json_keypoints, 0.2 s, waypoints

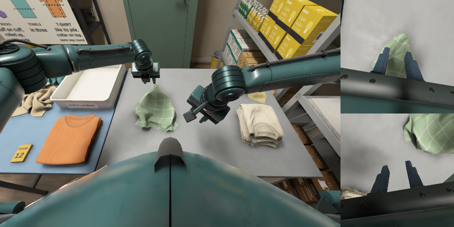R 396 -96 952, 29 13 -95, 57 77 29, 35. L 626 98 917, 41 0 -91, 0 -100 0, 33. Base. Head 0 53. Camera 104 0 1347, 61 0 -79, 0 -100 0
{"right": {"points": [361.0, -111.9, 1065.7, 380.2, -117.1, 944.2, 411.8, -74.4, 960.0]}, "left": {"points": [577.1, 98.9, 1026.8, 626.5, 71.9, 917.6, 626.5, 124.9, 917.3]}, "base": [0.0, 0.0, 0.000], "head": [0.000, 0.919]}

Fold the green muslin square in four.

{"right": {"points": [375.2, -100.7, 1058.8, 392.6, -110.3, 936.9, 412.7, -56.9, 949.6]}, "left": {"points": [544.5, 123.8, 1032.8, 588.2, 93.6, 922.0, 586.3, 146.5, 919.5]}, "base": [0.5, 0.2, 0.000]}
